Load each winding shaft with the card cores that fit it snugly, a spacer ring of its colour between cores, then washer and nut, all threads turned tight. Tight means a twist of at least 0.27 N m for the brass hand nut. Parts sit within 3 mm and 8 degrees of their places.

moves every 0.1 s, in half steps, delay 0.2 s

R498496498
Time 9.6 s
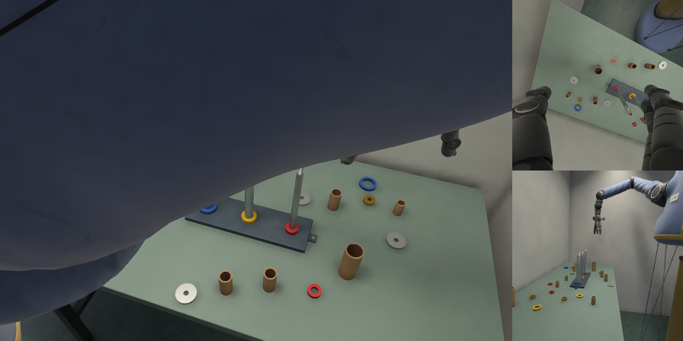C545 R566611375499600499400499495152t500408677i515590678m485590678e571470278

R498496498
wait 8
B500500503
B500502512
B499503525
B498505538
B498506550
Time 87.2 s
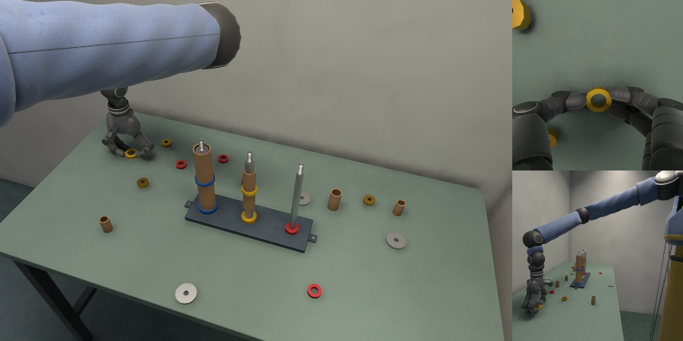C545 R405717481498600500405499530032t500472658i515526660m485527660e482582420

R566408453
R570414449
R572416449i500496499m500497499
R574418449
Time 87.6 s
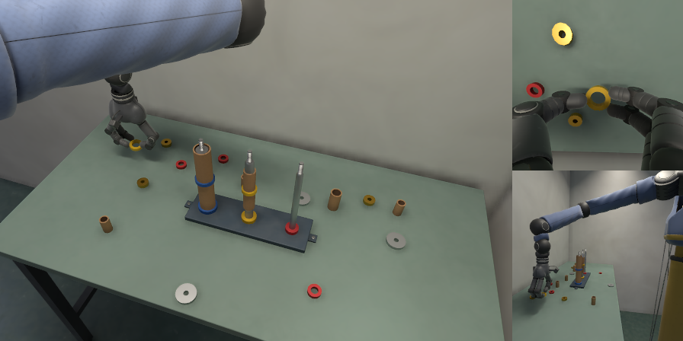C545 R414701475499600501405498530031t500472658i515525659m485526660e495568416

R576418447
R574418447
R576418445
R574418447t500505498
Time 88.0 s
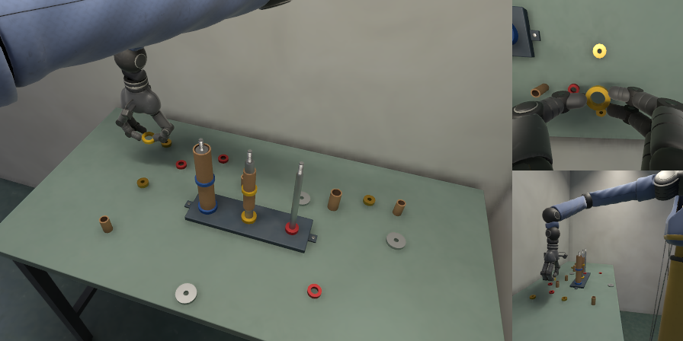C545 R429684465499600501405498530031t500472658i515525660m485525659e508546408

R574418447498500500500e538396444
R576420447e535400438
R576420447
R578422445
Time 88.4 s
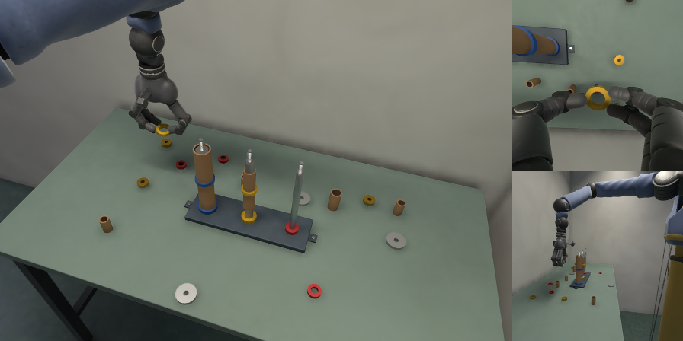C545 R444668455499600501405499530031t500472659i515525660m485525660e518522397

R580428442
R583436440
R587450438
R593464436
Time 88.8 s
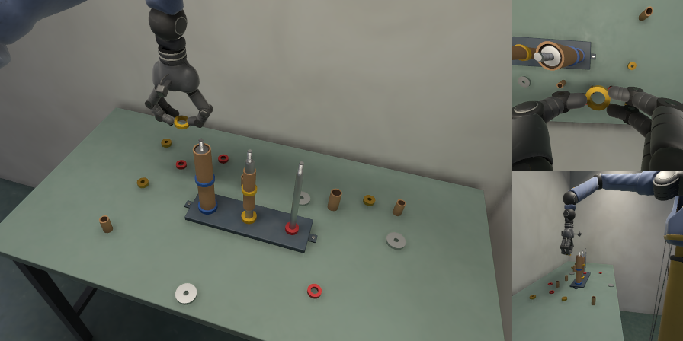C545 R460653444499600500405499530031t500472659i515525660m485525660e524500382

R595480432e513444427
R597494432e513456433
R597506432498500498500e510466446
R593510434
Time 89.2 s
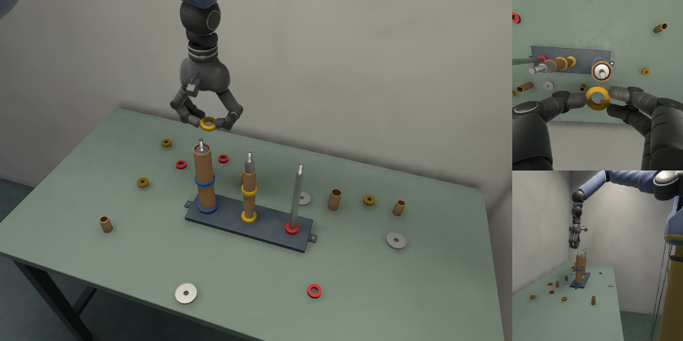C545 R479645431499600500405499530031t500472659i515525660m485525660e527483365

R576510447
R554506462500500500500
R527502479
hold
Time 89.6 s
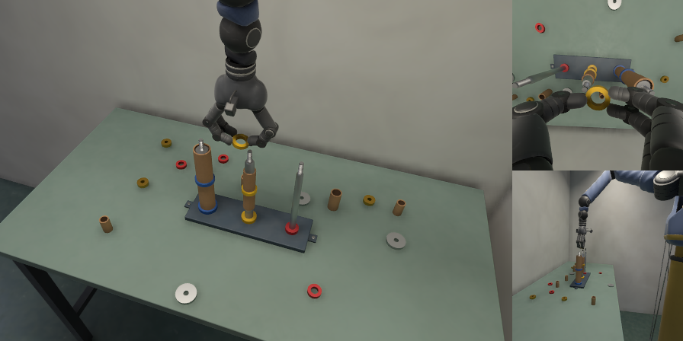C545 R498647418499600499405499530031t500472659i515525660m485525660e528476353

hold
R498498500
hold
hold
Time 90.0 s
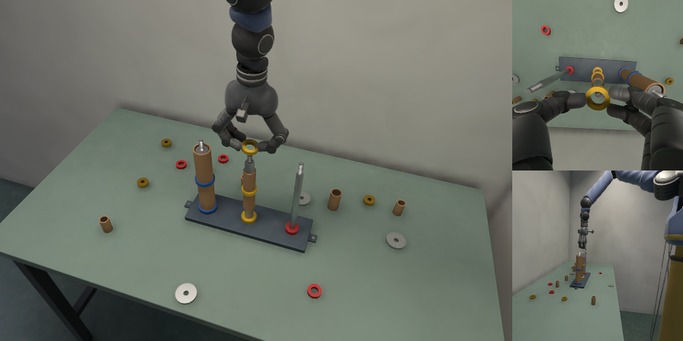C545 R502648415499600499405499530031t500472659i515525660m485525660e528474351

hold
R496498500
hold
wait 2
R498510500489500488500
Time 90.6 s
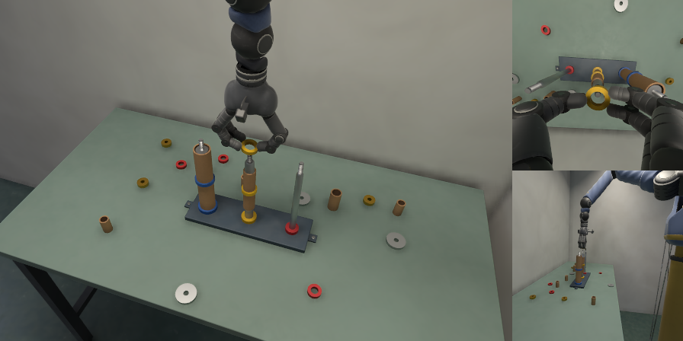C545 R502648415499600499405499530031t500472659i515525660m485525660e528475351

R496524502479500479500
R492538506481500481500
R494540504490500490500
R498532498
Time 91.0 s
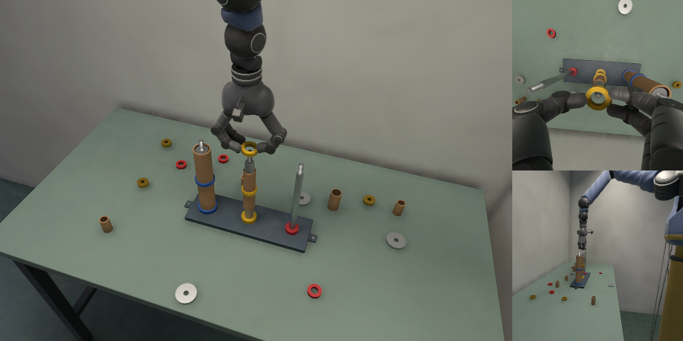C545 R502650415506600493405508530031t500472659i515525660m485525660e526477360

R500524494500500498500
R500522494
R500526496
R498534500
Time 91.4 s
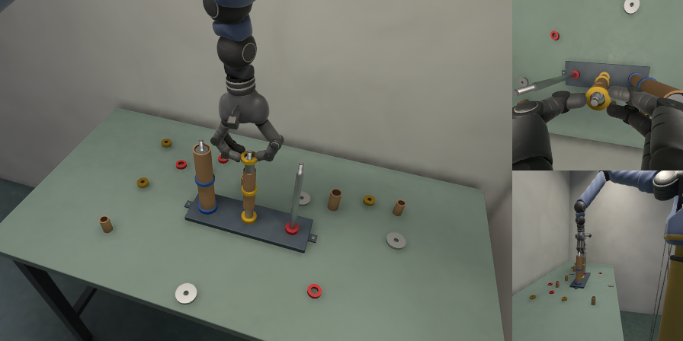C545 R502658416510599488405513530031t500472659i515525660m485525660e525483368

R498538500
R498524500
R498508500t500505497m500498500
hold
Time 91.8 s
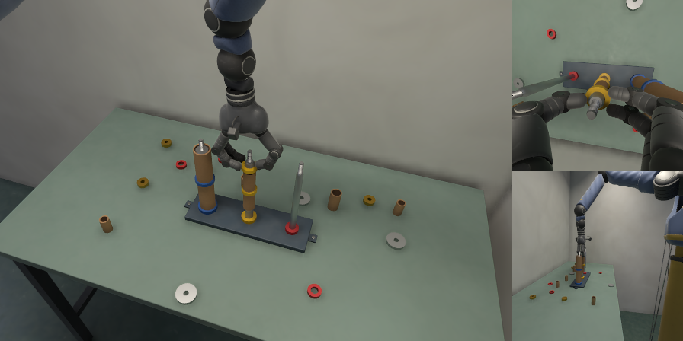C545 R502665416510599488405514530030t500472659i515525660m485525659e525488372

hold
Rt500503499i500498500m500499500
R498496500t500500501i500499500m500500499
Rt500498500i500502500m500502500
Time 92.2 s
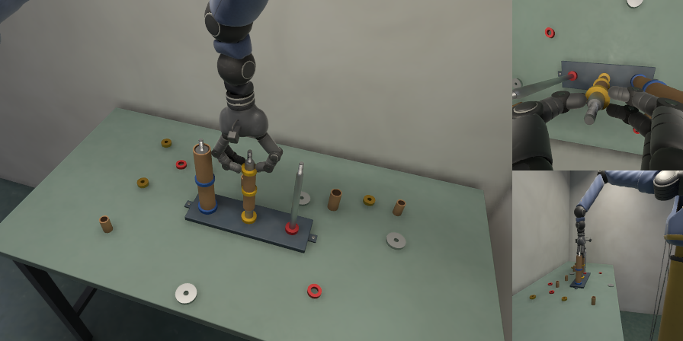C545 R502666416510599488405514530031t500472658i515525660m485525660e525489373

Rt500497500i500503500m500503500
R500496498t500497500i500504500m500504500
R500492496t500498500i500503500m500503500
R500472496i500502500
R500446496m500501501e503476476
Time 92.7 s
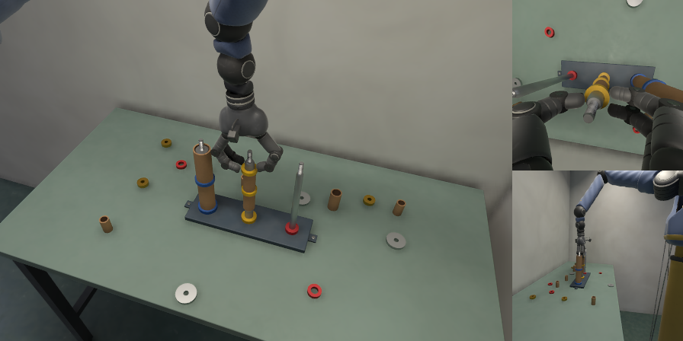C545 R502666416510599488405514530037t500469659i515528660m485528659e525489373

R500416498i500501500e502458460
R506402500
R538416506502500502500t500501500
R575446515504500504500
